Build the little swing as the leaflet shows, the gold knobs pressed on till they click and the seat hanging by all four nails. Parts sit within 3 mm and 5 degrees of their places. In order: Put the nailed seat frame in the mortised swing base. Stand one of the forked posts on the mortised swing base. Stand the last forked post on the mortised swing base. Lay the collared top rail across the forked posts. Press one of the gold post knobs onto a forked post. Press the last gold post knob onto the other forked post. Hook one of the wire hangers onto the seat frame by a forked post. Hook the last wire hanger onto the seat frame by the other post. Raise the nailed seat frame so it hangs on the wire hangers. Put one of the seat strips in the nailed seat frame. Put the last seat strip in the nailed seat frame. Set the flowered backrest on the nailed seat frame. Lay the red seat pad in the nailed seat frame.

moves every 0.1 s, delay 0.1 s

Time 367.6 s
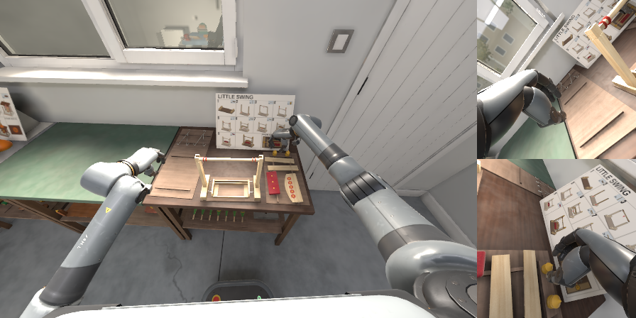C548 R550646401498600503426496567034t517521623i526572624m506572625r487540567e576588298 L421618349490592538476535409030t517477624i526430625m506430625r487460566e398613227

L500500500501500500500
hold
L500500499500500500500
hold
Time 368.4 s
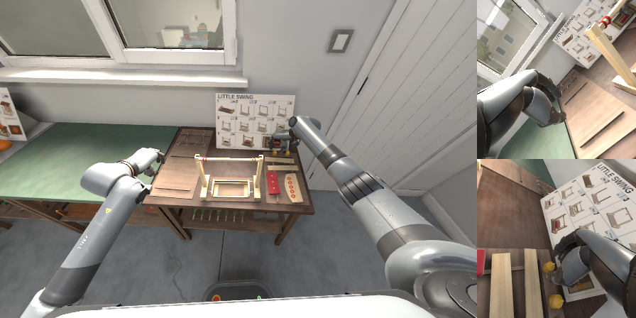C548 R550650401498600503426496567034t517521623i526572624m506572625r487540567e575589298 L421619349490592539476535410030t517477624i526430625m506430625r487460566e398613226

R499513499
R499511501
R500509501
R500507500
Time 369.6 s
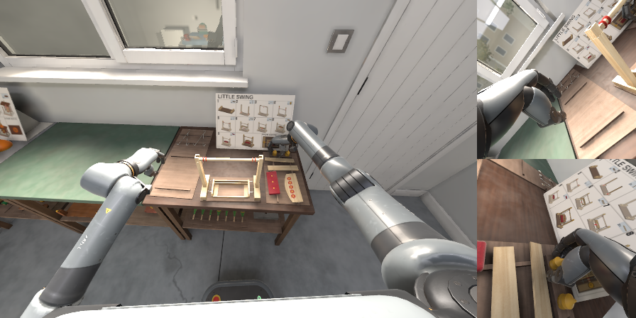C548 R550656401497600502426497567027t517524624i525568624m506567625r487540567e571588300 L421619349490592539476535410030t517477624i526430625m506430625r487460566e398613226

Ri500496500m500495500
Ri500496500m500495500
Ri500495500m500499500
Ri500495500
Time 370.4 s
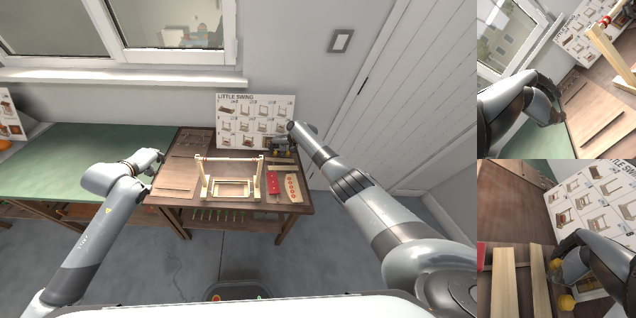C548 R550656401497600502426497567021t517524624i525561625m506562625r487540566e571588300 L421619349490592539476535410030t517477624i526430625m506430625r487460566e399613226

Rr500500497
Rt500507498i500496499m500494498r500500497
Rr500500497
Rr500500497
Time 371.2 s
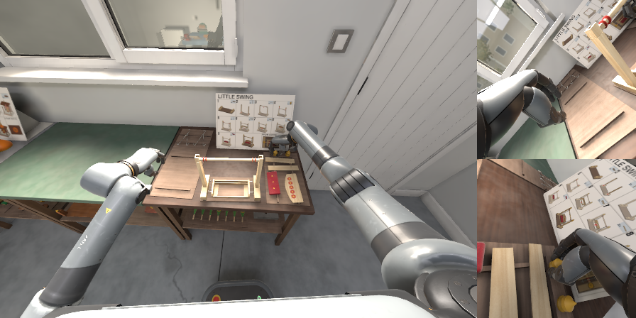C548 R550656401497600502426497567014t517529623i525559624m506560624r487540558e571588300 L421619349490592539476535410030t517477624i526430625m506430625r487460566e398613226

R500498500t500508498i500496499m500493497r500501499
R500497500t501513496i499493498m500491496
R500495500t501514496r500501499
R500494499t501515496i499492498m500489496r500501499
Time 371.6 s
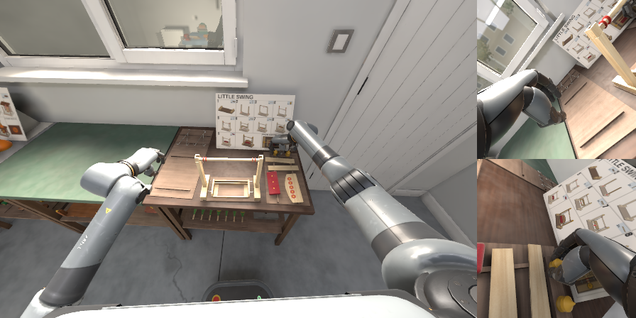C548 R550655401497600502426497567013t517530623i525558624m506560624r487541557e571588299 L421619349490592539476535410030t517477624i526430625m506430625r487460566e398613226

R500493499r500501499
R500492500r500501499
R500489500500499500500
R499486499
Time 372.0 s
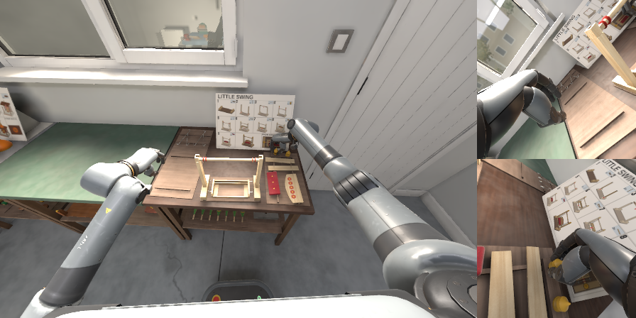C548 R550651401498600502426497567012t517530623i524557624m506559625r486543556e573588299 L421619349490592539476535410030t517477624i526430625m506430625r487460566e398613226

R497481495500498500500
R494476489500497500500
R489470480500496500500
R485464472500496500500 L500499500
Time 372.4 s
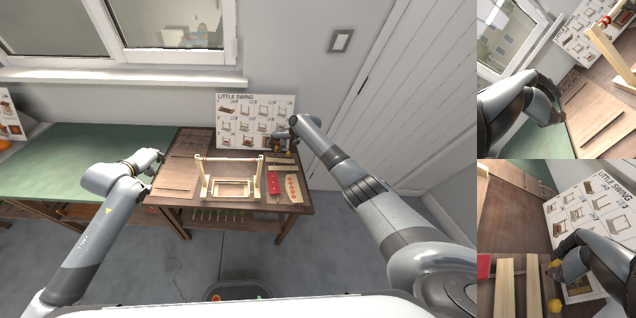C548 R547641396498600502423497564012t517530623i524557624m506559625r486543556e581590294 L421619349490592539476535410030t517477624i526430625m506430625r487460566e398613226

R482461467500496501500
R481459465500496501500
R480458465499496500500
R481457466499496500500
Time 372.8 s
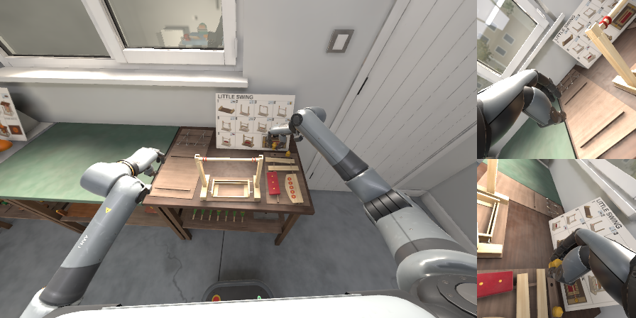C548 R539623381498600503419497559012t517530623i524557624m506559625r486543556e591592286 L421618349490592539476535410030t517477624i526430625m506430625r487460566e398613226

R482457466499496500500
R481457465499495500500
R481458464499493500500
R480461463499492500500
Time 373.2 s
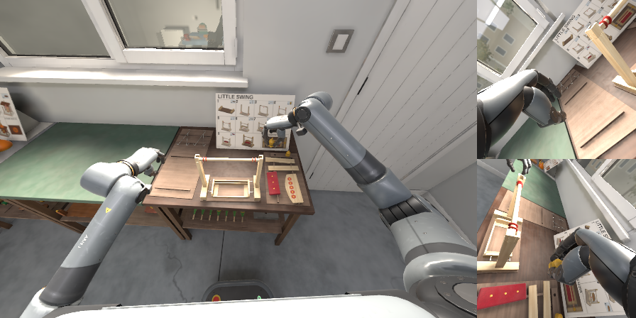C548 R530605366499600503415497553012t517530623i524557624m506559625r486543556e596590283 L421618349490592539476535410030t517477624i526430625m506430625r487460566e398613226

R479466462499492500500
R479474462499492500500
R482486467499492501500
R486498475499492500500
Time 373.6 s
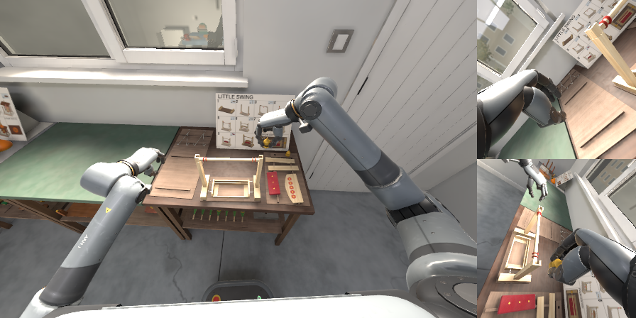C548 R522594350499600503410497543012t517530623i524557624m506559625r486543556e598589282 L421618349490592539476535410030t517477624i526430625m506430625r487460566e399613226

R491507486499494500500
R497511496
R499508500
R500503500
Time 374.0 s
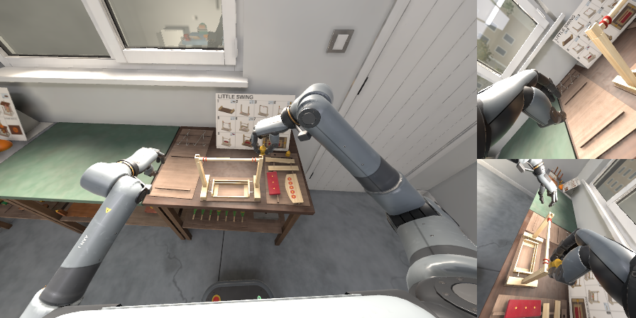C548 R519598346499600502407498538012t517530623i524557624m506559625r486543556e598590281 L421618349490592539476535410030t517477624i526430625m506430625r487460566e398613226

hold
hold
hold
R500501500
R499503501
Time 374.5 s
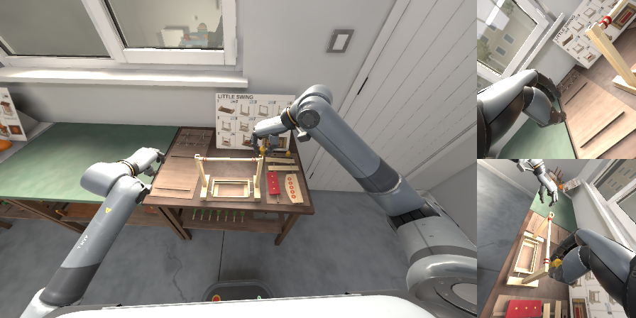C548 R519598346498600502407498538012t517530623i524557624m506559625r486543556e598590281 L421618349490592539476535410030t517477624i526430625m506430625r487460566e398613226

R499505501501499500500i500494498m500489495
R499506500
R499506500
R500505500
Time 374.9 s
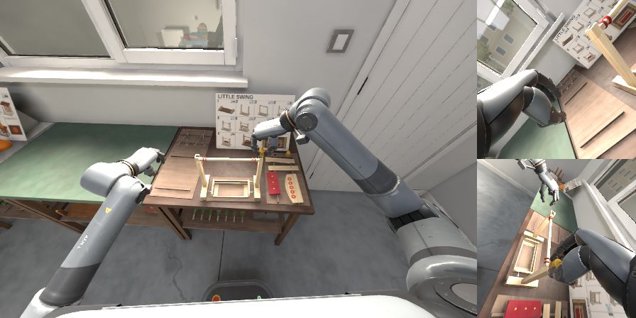C548 R519600347499600503407498537012t517530623i524557624m506559625r486543556e597591280 L421618349490592539476535410030t517477624i526430625m506430625r487460566e398613226

R501506500
R501506500
R501507500
R499500500
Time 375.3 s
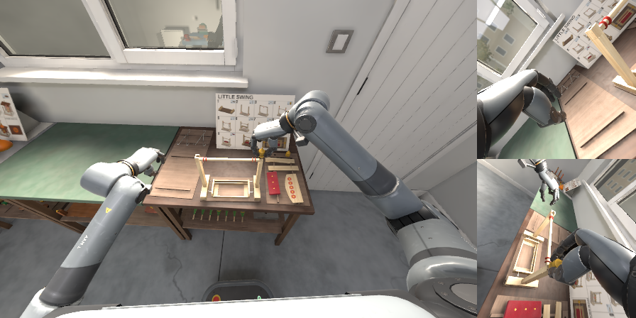C548 R519601347498600503407497537012t517530623i524557624m506559625r486543556e598592280 L421618349490592539476536410030t517477624i526430625m506430625r487460566e399613227

hold
hold
hold
hold
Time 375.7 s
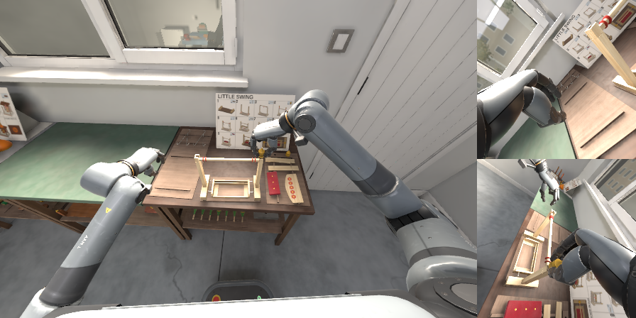C548 R519601347499600503407498537012t517530623i524557624m506559625r486543556e597591280 L421618349490592539476535410030t517477624i526430625m506430625r487460566e398613226

hold
R501498501
R502496500
hold
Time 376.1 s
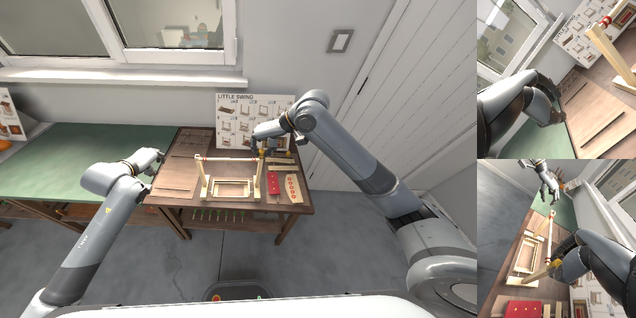C548 R519600347498600503407498537012t517530623i524557624m506559625r486543556e598591280 L421618349490592539476535410030t517477624i526430625m506430625r487460566e398613226

R501498500
hold
R500500500m500488494
hold
hold
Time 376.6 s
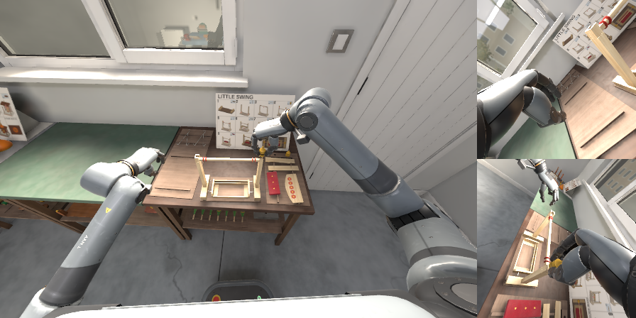C548 R519600347498600503407498537012t517530623i524557624m506559625r486543556e598591280 L421618349490592539476535410030t517477624i526430625m506430625r487460566e398613226

R500500500500501500500
R499502500
R498504500501500500500
R499505500
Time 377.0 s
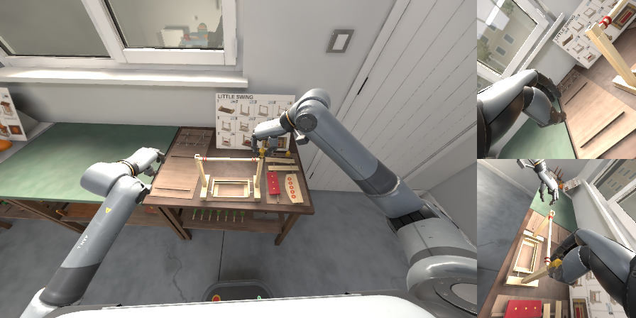C548 R519601347498600503407497538012t517530623i524557624m506559625r486543556e598591280 L421618349490592539476535410030t517477624i526430625m506430625r487460566e398613226

R500506500
R501505500
R501504499
R501503499
